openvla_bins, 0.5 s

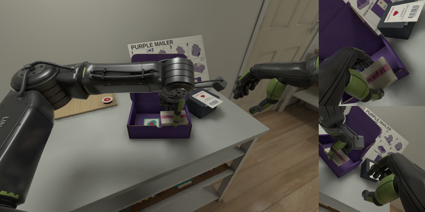R 220 -12 380, -16 65 74, -40 -73 55, 36, tips 15 21 125, 21 72 126, 4 72 125, -13 72 122, -28 75 109. L 52 33 518, -1 80 60, 1 60 -80, 60, tips 16 -10 125, 20 -85 126, 4 -84 126, -12 -83 121, -27 -90 109. Base. Head 13 37. Camera 457, 0 -79 -61

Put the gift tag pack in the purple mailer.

128 128 128 128 128 128 97 128 128 128 128 128 128 128 128 128 128 128 128 128 128 128 127 118 166 127 129 128 118 128 128 128 128 128 128 128 128 128 128 128 128 128 128 128 128 128 128 128 128
